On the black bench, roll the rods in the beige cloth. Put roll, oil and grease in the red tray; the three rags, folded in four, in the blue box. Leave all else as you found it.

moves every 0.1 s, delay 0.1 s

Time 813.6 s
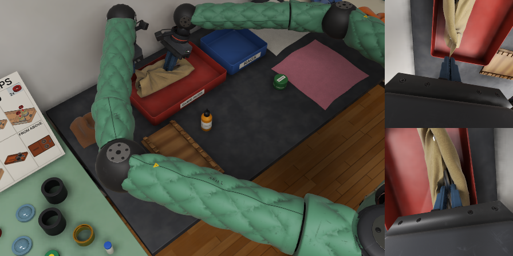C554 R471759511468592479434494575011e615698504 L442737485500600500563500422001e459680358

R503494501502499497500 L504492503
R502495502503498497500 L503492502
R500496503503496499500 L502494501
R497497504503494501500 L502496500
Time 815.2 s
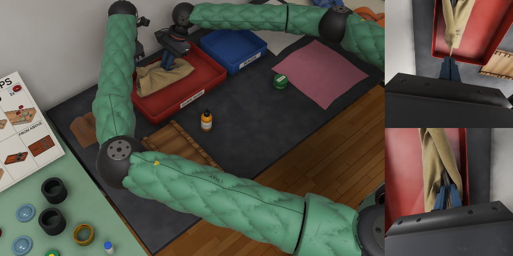C554 R468760513464590476427489567011e613701502 L443735486500600500563500422001e459679359

hold
hold
hold
hold
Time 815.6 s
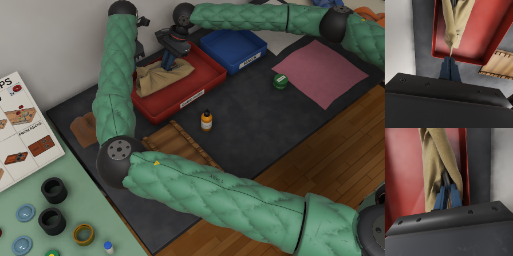C554 R468760513464590476427489568011e613701503 L443734486500600500563500422001e459679359

hold
hold
hold
hold
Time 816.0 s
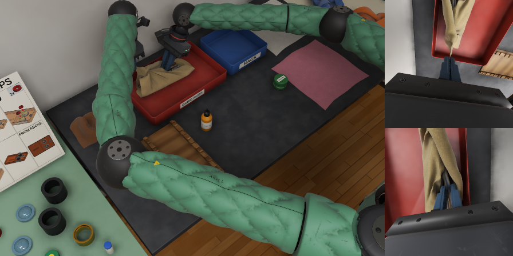C554 R468760513464590476427489568011e613701503 L443734486500600500563500422001e459679359

hold
hold
hold
hold
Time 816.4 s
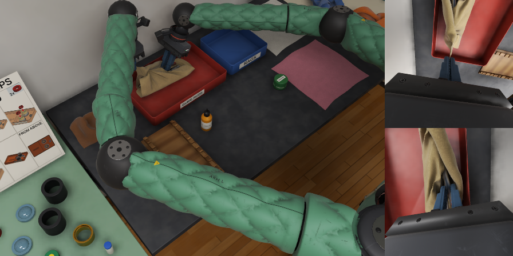C554 R468760513464590476427489568011e613701503 L443734486500600500563500422001e459679359

hold
hold
R502499500500500500510
R502499500500500500509
hold
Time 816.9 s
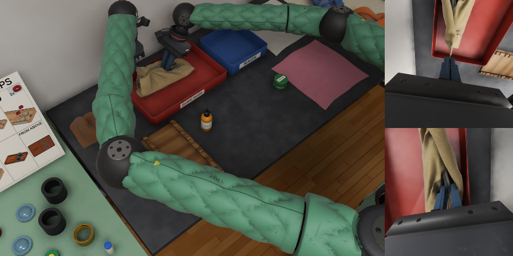C554 R468760513464590476427489568019e613701503 L443734486500600500563500422001e459679359

R501497499500500500497
R501497499500500500490
hold
R502498500501500500508
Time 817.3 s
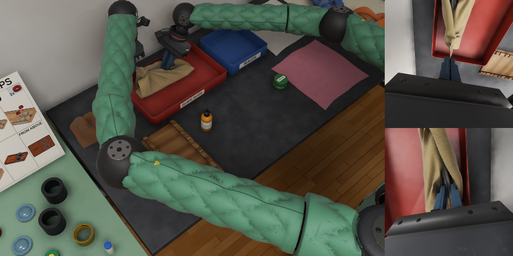C554 R468760513464590476427490568012e613701503 L443734486500600500563500422001e459679359

hold
hold
hold
hold
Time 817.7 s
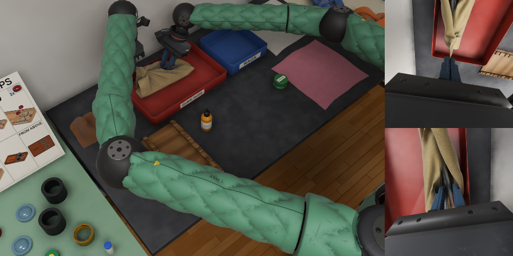C554 R468760513464590476427489568020e613701503 L443734486500600500563500422001e459679359

hold
hold
R502496500500500500504
R503494500
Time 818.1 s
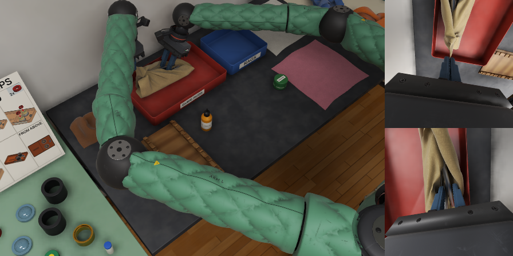C554 R468760513465590476427489568020e613701503 L443734486500600500563500422001e459679359

R505490502
R507487503
R509486503500501499500
R511488502500502498500e495495498
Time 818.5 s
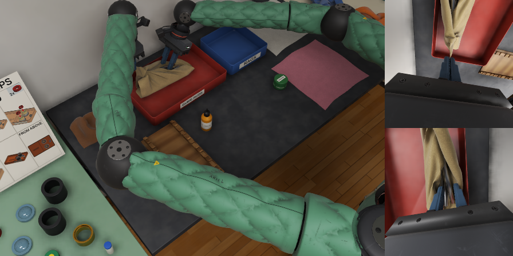C554 R469757514465591476427489568024e615699504 L443734486500600500563500422001e459679359

R514492501501503496500
R517496500501505494500
R517498499501506493500
R517497500501505493500
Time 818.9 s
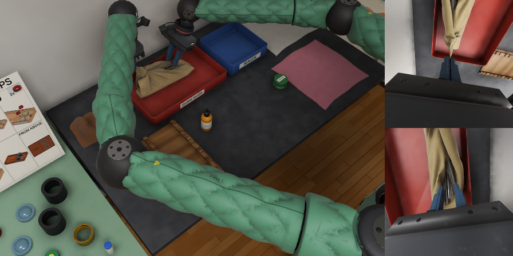C554 R475755514469593479430493571024e618695506 L443734486500600500563500422001e459678359

R517497500501505493500
R517498500501505494500
R513498499501504495500
R508498499
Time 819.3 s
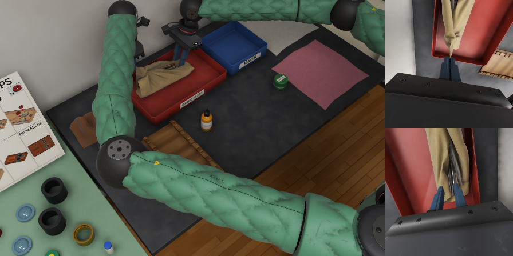C554 R481754514477596483436498577024e621692508 L443734486500600500563500422001e459678359

R504498499500501498500
R503498500
hold
hold
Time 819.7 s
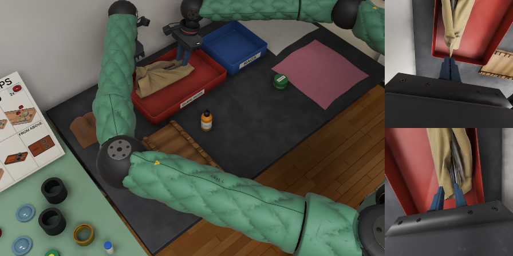C554 R483754514480597484438500578024e621692508 L443734486500600500563500422001e459678359

hold
hold
hold
hold
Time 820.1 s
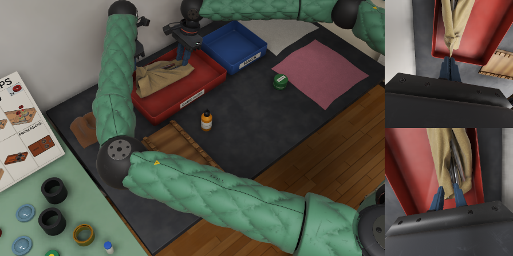C554 R483754514480597483438500578024e622692508 L443734486500600500563500422001e459678359

hold
hold
hold
hold
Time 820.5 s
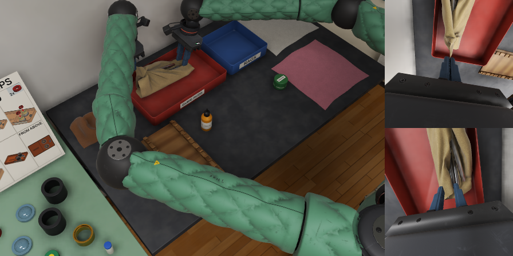C554 R483754514480597484438500578024e621692508 L443734486500600500563500422001e459678359

hold
hold
hold
hold
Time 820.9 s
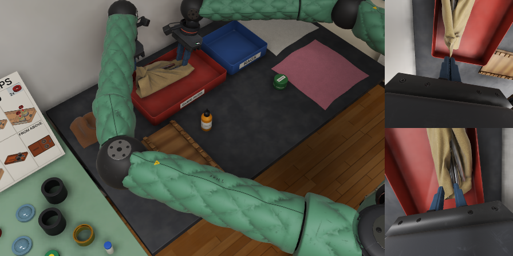C554 R483754514480597483438500578024e621692508 L443734486500600500563500422001e459678359

hold
hold
hold
hold
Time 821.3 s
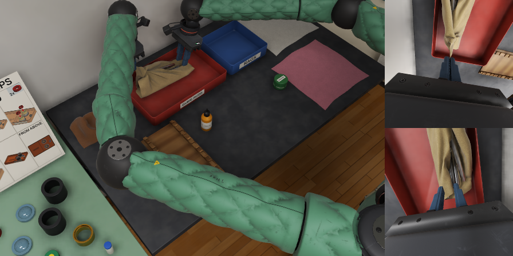C554 R483754514480597483438500578024e621692508 L443734486500600500563500422001e459678359

hold
hold
hold
hold
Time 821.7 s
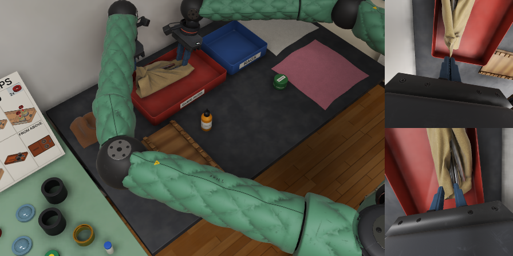C554 R483754514480597484438500578024e621692508 L443734486500600500563500422001e459678359

hold
hold
hold
R501499499
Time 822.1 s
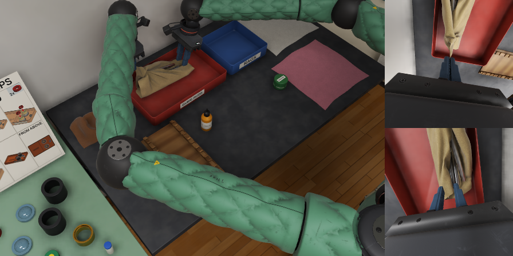C554 R483754514480597483438500578024e621692508 L443734486500600500563500422001e459678359

R501501499
R501504500501500501500
R501506500
R501508499501500501500e491507494
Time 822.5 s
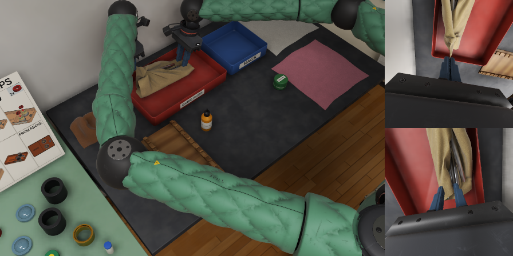C554 R483755514479597484438499578024e622692508 L443734486500600500563500422001e459678359

R501510498501500501500
R501509499501500501500
R501507499501500501500
R501504499501500501500
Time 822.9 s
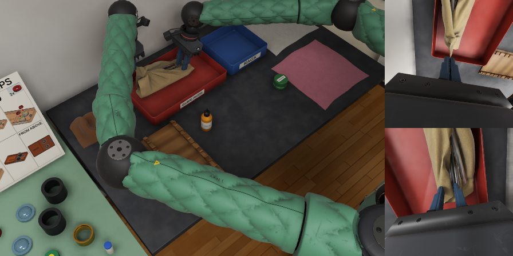C554 R483760514478597485438498578024e622694508 L443734486500600500563500422001e459678359

R502502500
R502500500
hold
hold
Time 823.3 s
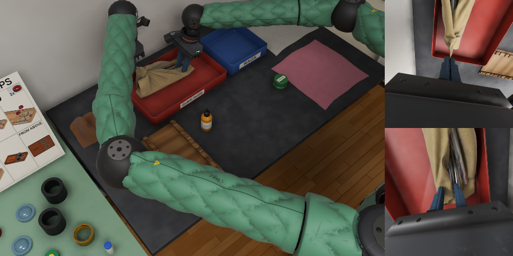C554 R483762514478596486438497578024e622695508 L443734486500600500563500422001e459678359

hold
hold
hold
hold
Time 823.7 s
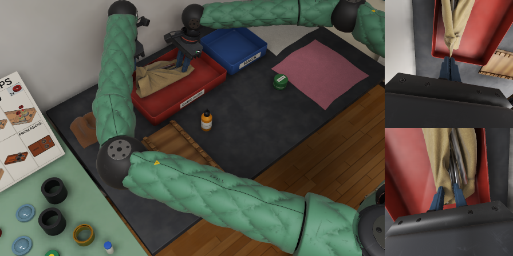C554 R483762514478596486438497578024e622695508 L443734486500600500563500422001e459678359

hold
hold
hold
hold
